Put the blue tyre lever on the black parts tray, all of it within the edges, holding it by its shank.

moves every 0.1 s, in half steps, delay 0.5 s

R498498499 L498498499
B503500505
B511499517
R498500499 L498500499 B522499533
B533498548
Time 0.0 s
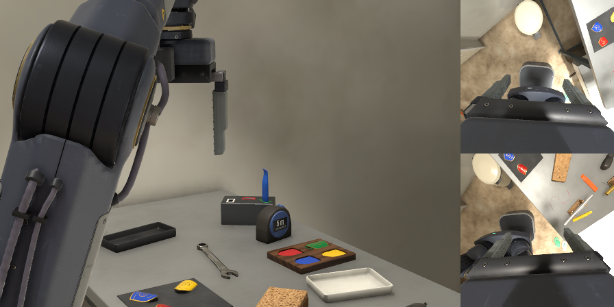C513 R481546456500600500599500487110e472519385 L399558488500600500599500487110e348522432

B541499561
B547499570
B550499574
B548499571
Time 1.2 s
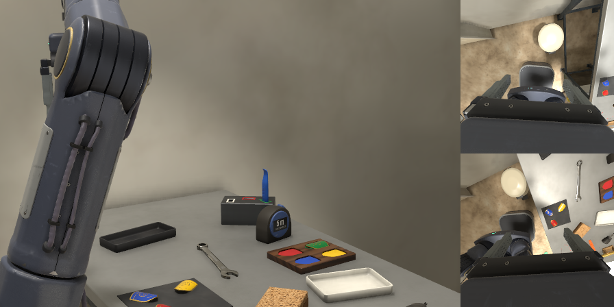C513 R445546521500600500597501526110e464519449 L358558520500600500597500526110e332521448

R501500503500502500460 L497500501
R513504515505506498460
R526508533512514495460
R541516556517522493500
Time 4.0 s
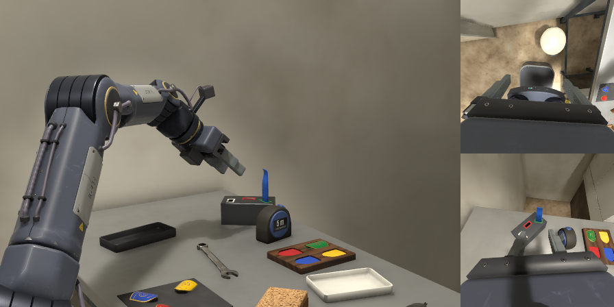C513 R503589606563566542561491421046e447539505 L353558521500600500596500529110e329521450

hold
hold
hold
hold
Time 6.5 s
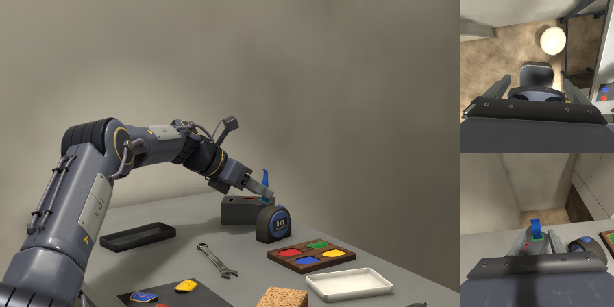C513 R518602615574556538546500411046e448558519 L353558521500600500596500529110e329521450

hold
R499498497500500500500
hold
hold
hold
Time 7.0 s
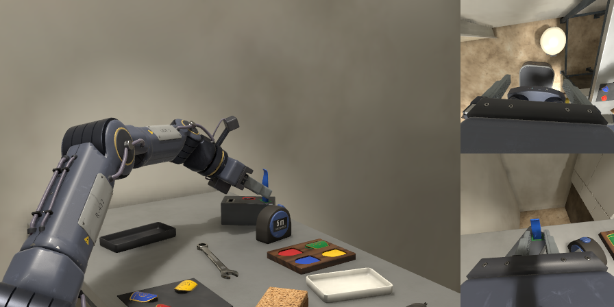C513 R518602615573556538546500411020e448558519 L353558521500600500596500529110e329521450

hold
hold
R497486496
R497472496
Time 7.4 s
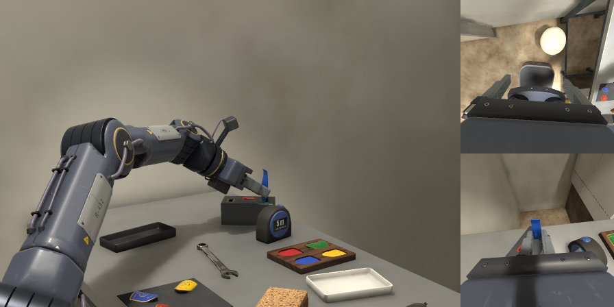C513 R518602615574556538546500411017e448558519 L353558521500600500596500529110e329521450

R498452499
R498444499
R495438497496496498500
R490440493492490494500
R485454490486480488500
R480472490479474485500
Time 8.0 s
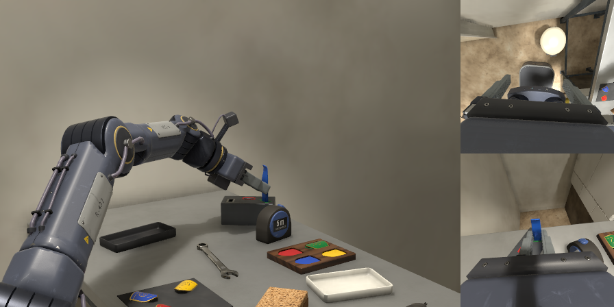C513 R518599614574556538546500411017e448557518 L353558521500600500596500529110e329521450

R477484488477472484500
R472486488476470486500
R470488485476470486500
R467490486476472486500
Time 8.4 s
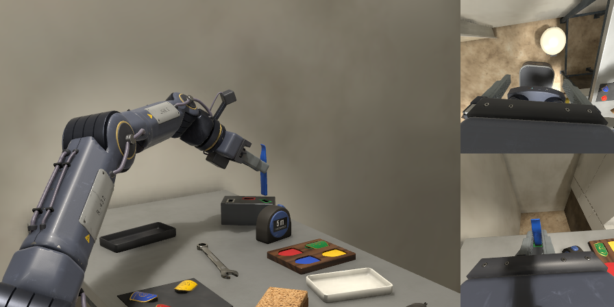C513 R517587614573555539550495414017e449554517 L353558521500600500596500529110e329521450

R462492483477470484500
R460492482479470485500
R458492481479472485500
R456494480476472486500
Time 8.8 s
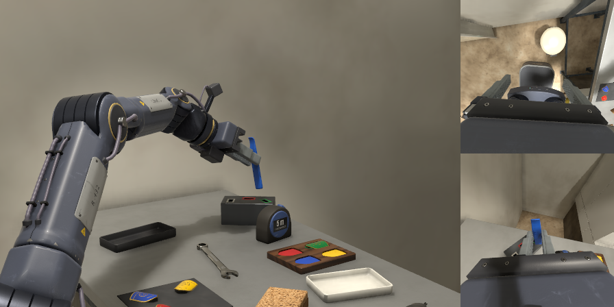C513 R512584612571555545565475428017e447546511 L353558521500600500596500529110e329521450

R455496482476470486500
R454496479476470486500
R453498479477470484500
R453500479477472484500
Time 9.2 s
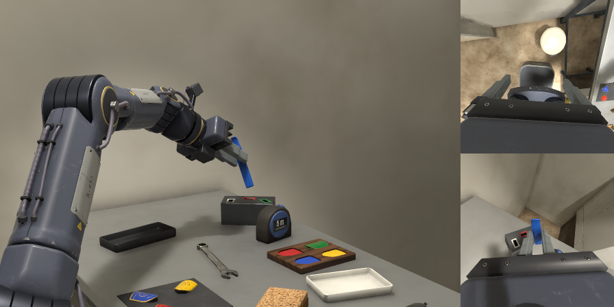C513 R504583609566555551574457449017e446539505 L353558521500600500596500529110e329521450

R452502480477472484500
R452502480476472486500
R453504479476470486500
R453504479476470486500
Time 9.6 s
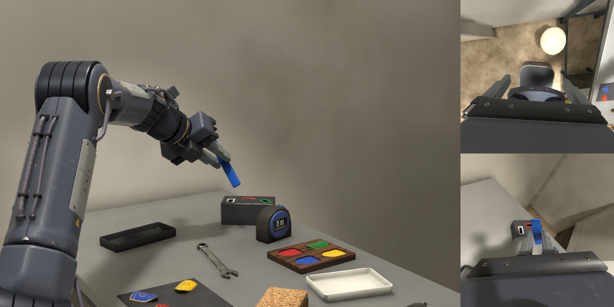C513 R497582606562557554577444470017e445533499 L353558521500600500596500529110e329521450

R453506479477470484500
R453506481477470484500
R453508481477470484500
R458508481477472484500
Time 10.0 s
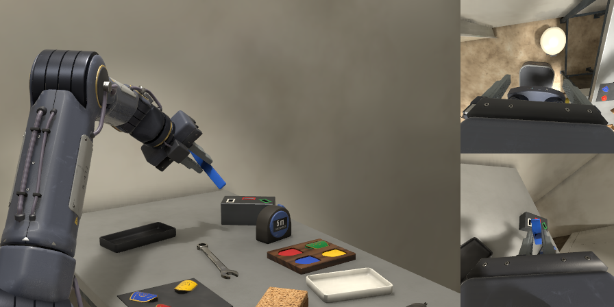C513 R486583602557560557573432499017e445529493 L353558521500600500596500529110e329521450

R458512481476470486500
R460512482476470486500
R462512483477470484500
R462514483477470484500
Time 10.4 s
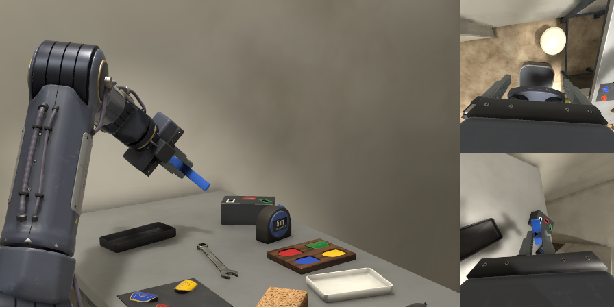C513 R476585598551563559562426526017e446526488 L353558521500600500596500529110e329521450

R466516483476472486500
R470516485476472486500
R470516488477470484500
R472518488477470484500
